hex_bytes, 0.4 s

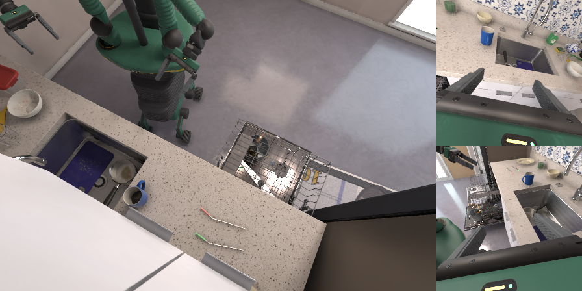R -728 791 744, 64 52 -57, -58 -16 -80, 110. L -192 831 563, -58 53 -62, -78 -14 61, 110. Base. Camera 2000, 1 94 34, 100 -1 0

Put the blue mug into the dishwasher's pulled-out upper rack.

8117FC8158008008000007F97E67FF800800800000A7EB145C5
